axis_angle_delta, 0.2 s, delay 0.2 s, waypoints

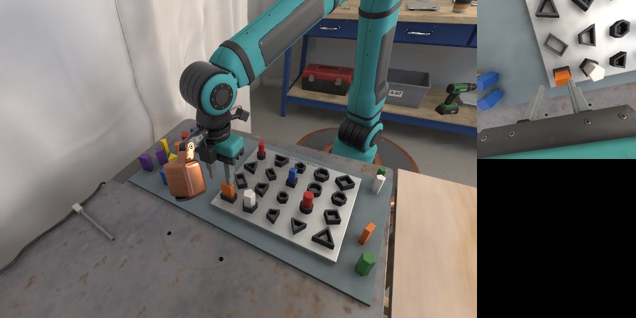R 732 -170 832, 0 1 -100, -12 99 1, 38. Camera 1021 135 1244, -58 -49 -65, -61 79 -6

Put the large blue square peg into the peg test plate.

position: 2.5 -9.9 1.6; rotation: -0.89 0.40 -0.20 0.6
